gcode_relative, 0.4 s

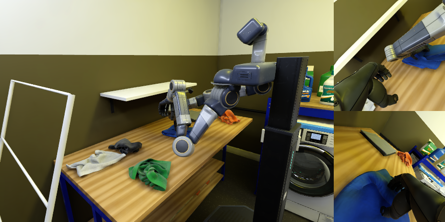R 537 24 843, 0 -16 -99, 1 -99 16, 57, tips 15 11 124, 21 83 126, 4 83 125, -12 84 122, -28 86 110. L 413 256 1031, 8 -3 -100, -96 27 -9, 51, tips 15 -14 125, 21 -79 125, 4 -80 126, -12 -79 121, -27 -82 109. Base. Camera -323 948 1354, 71 -65 -28, -68 -73 -3

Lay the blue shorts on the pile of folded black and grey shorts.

T1 G91 G1 X0.0 Y0.0 Z0.0 A0.0 B0.0 C0.0 S43.9
T1 M100 (thumb) 0.2 4.7 0.0
T1 M100 (index) -0.1 -5.9 0.0
T1 M100 (middle) 0.0 -5.8 0.1
T1 M100 (ring) 0.0 -6.1 0.0
T1 M100 (little) 0.2 -5.7 0.2
T2 G91 G1 X0.0 Y0.0 Z0.0 A0.0 B0.0 C0.0 S51.1
